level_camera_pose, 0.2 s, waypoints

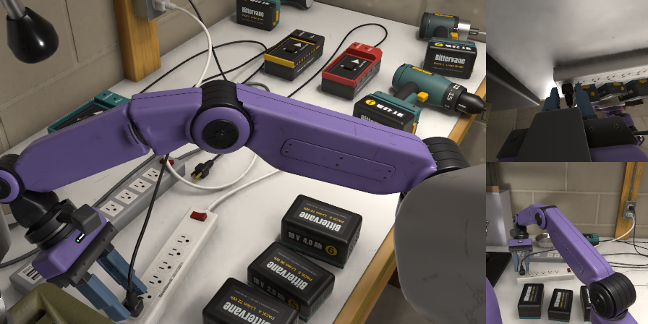R -152 595 454, 60 76 -24, 37 0 93, 33. Camera 649, 0 62 78, 100 0 0
R462649364560576476537500593033

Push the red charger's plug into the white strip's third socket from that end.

R462649364560577476538500593033
